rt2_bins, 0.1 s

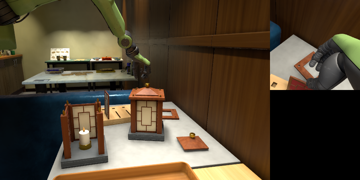R 577 -437 225, 8 23 -97, 89 -45 -4, 23, tips 15 28 124, 24 66 125, 6 66 125, -10 41 66. Base. Camera -160 -1095 402, 71 66 -25, 68 -73 0

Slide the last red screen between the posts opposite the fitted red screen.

0 128 128 125 128 128 128 193 128 128 128 128 128 128 128 128 128 128 128 128 128 128 128
